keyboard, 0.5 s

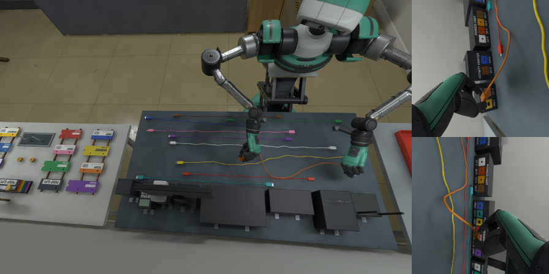R 105 848 273, -60 71 -36, 53 1 -85, 4, tips 15 33 124, 16 60 125, 7 45 63, -10 43 56, -22 42 51. L 574 845 188, 45 72 -53, 76 1 65, 3, tips 14 -35 125, 15 -61 126, 7 -45 63, -10 -43 56, -22 -42 51. Base. Camera 939, -8 91 41, 100 8 0

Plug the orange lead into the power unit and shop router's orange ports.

R> d65 r2 s34 q20 x4 thumb 0 5 -1 index 1 -5 -2 L> a1 r2 s10 e17 x3
